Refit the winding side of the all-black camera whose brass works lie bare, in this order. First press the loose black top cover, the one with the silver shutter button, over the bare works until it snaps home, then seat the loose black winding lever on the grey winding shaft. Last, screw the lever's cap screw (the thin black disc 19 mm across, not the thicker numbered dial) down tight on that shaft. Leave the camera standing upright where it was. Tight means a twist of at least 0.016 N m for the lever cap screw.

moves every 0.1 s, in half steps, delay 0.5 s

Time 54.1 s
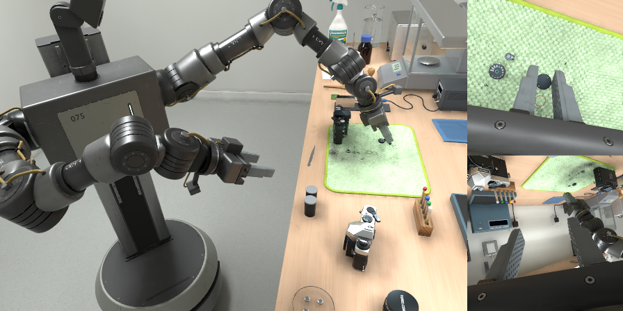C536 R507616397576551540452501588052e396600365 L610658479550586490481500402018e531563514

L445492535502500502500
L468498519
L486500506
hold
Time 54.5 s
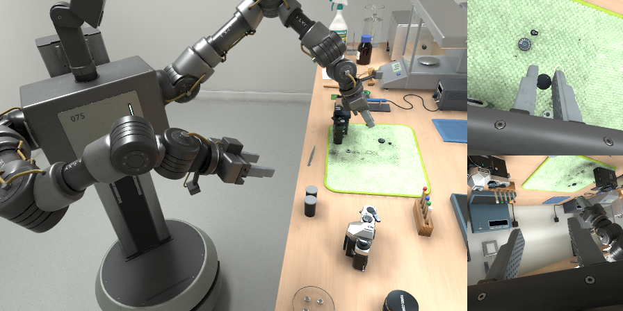C536 R507616397576551540452501588052e396600365 L596651490550586490481500402018e521552526

hold
hold
L486500506
L472502511
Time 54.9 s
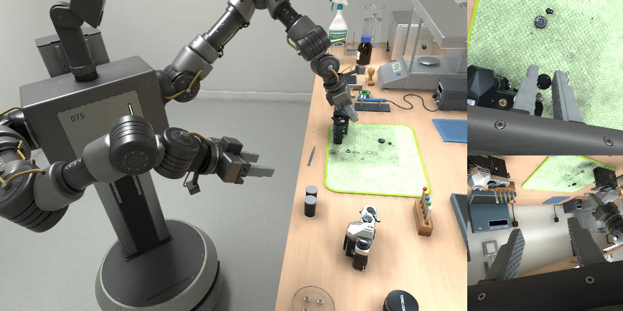C536 R507616397576551540453501588052e396600365 L589650494550586491481500402018e517549531

L462502515
L462504517
L466510517498500500500
L472516515
L482514508
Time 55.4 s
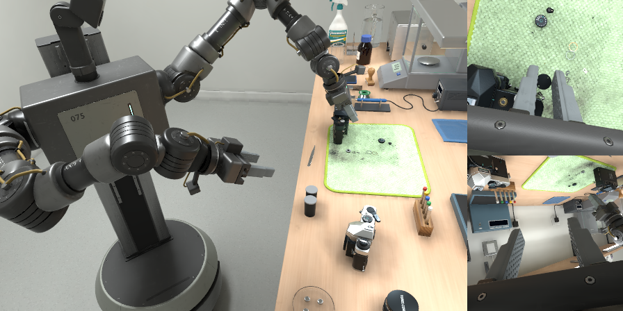C536 R507616397576552540453501588052e396600365 L587650495549587491481501402018e516548532

hold
hold
hold
hold
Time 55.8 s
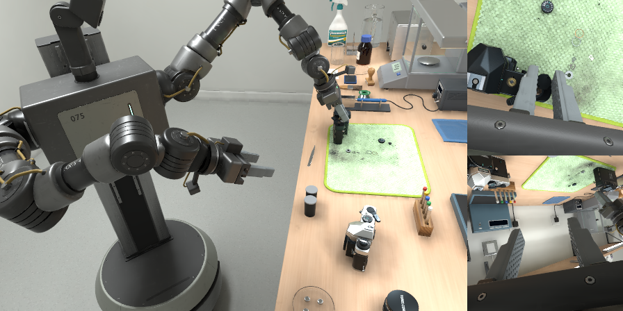C536 R507616397576551540453501588052e396600365 L581651498549586490481500402018e513547536

L500500500500500498500
hold
hold
L500502500
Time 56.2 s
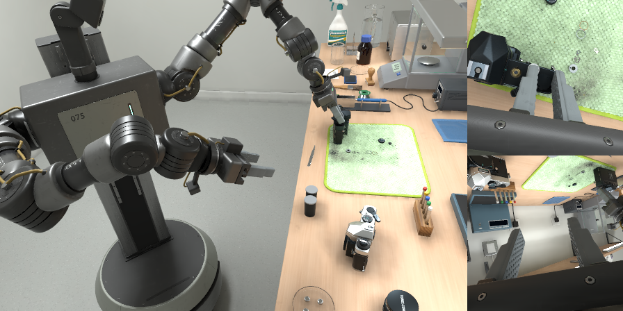C536 R507616397576551540453501588052e396600365 L579653498549586490481500402018e513548536

L500504500
hold
L498504500
hold
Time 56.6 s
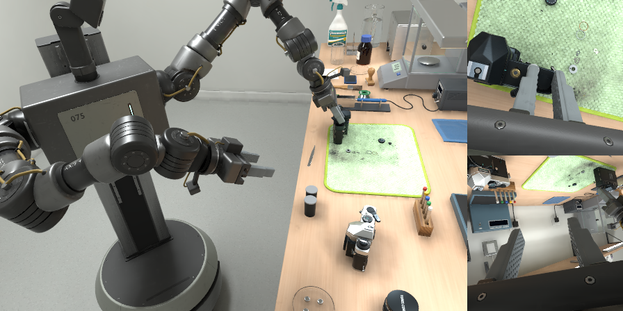C536 R507616397576551540453501588052e396600365 L579653498550586490481500402018e513548536

L500500500
L500498500
hold
hold
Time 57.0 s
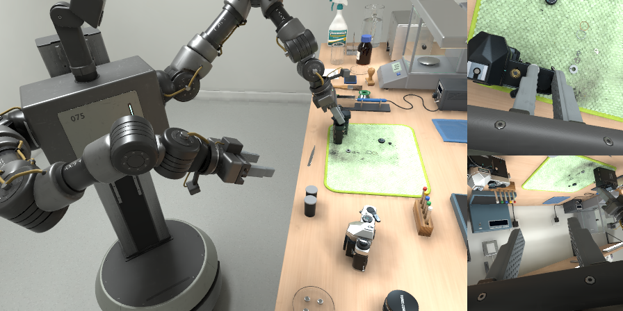C536 R507616397576551540453501588052e396600365 L579653498550586490481500402018e514548536

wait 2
L500498500500504500500
L498500498502520500500
L498500498500540498500
L498500496500554498500
L498500496500556500500
L498500498502556500500
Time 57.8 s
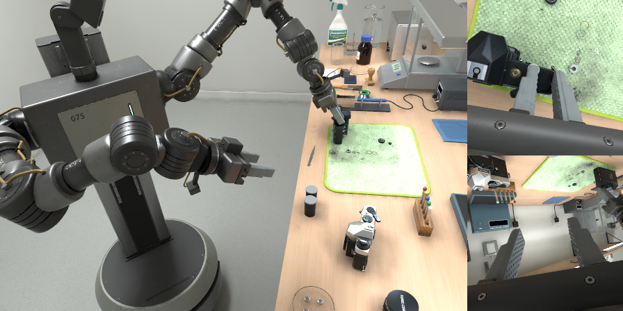C536 R507616397576551540453501588052e396600365 L579654498550586490481500402018e514548537

L498500498500556500500
L498500498500558500500
L496500498500556500500
L496500498502556500500
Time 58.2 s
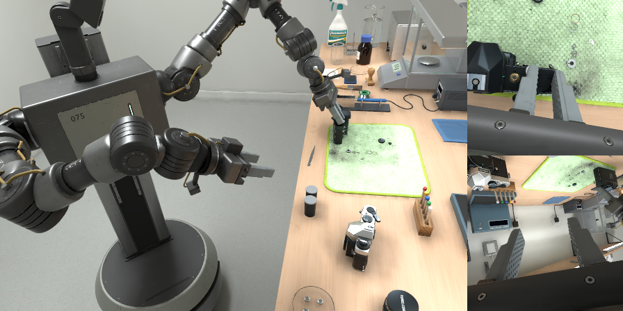C536 R507616397576551540453501588052e396600365 L579654498546586478457500410018e512551544

L496500498502556498500
L496500498500556500500
L496500498500556500500
L496500500500556500500
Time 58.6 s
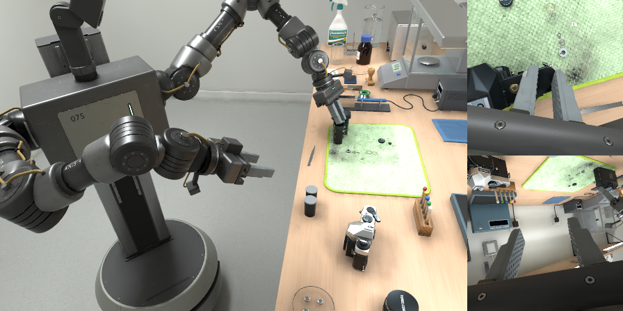C536 R507616397576551540453501588052e396600365 L578654497535586462427500432018e511554548

L496500500502556498500
L496500500502556500500
L498500500500552500500
L498500500500534500500
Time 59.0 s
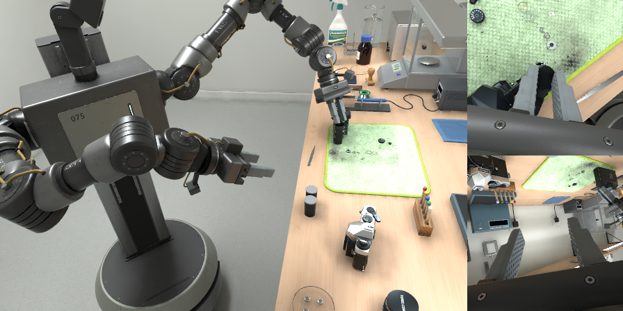C536 R507616397576551540453501588052e396600365 L578654497519586452407500463018e514557548

L500500500500516498500
hold
hold
hold
